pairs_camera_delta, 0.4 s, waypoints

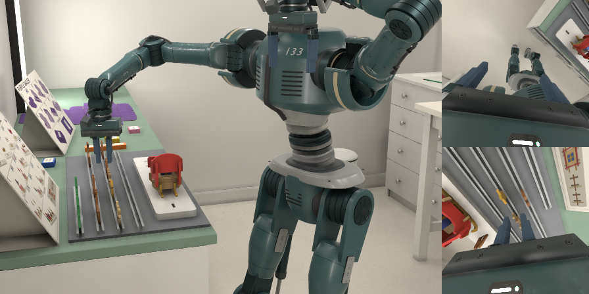R -343 35 1732, 3 96 27, -100 2 4, 22. L 162 -190 1351, 1 96 28, -62 -21 75, 110. Base. Camera 620, -1 -96 -27

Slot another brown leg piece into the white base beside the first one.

R: position x=-32 y=+28 z=-12 rotation rx=-0.2 ry=-15.8 rz=-3.9 | L: position x=+0 y=+0 z=+0 | base forward=+0 left=+0 turn_left=+0.0
